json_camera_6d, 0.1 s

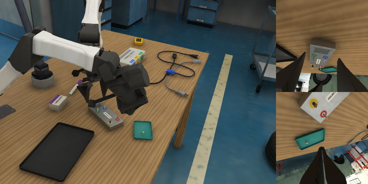R -31 75 910, 41 47 78, -18 -80 57, 5. L -175 22 1028, 24 96 15, 77 -28 58, 75. Camera 635, 8 -84 -53
{"right": {"position": [-0.031, 0.075, 0.910], "rotation": [-0.895, 0.376, 0.241, -0.182, -0.800, 0.572], "gripper": 0.005}, "left": {"position": [-0.175, 0.022, 1.028], "rotation": [-0.597, 0.020, 0.802, 0.766, -0.280, 0.578], "gripper": 0.075}}

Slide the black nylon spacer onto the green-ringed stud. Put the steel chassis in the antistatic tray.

{"right": {"position": [-0.031, 0.075, 0.910], "rotation": [-0.895, 0.375, 0.239, -0.182, -0.799, 0.572], "gripper": 0.000}, "left": {"position": [-0.177, 0.028, 1.031], "rotation": [-0.597, 0.037, 0.802, 0.762, -0.287, 0.580], "gripper": 0.075}}
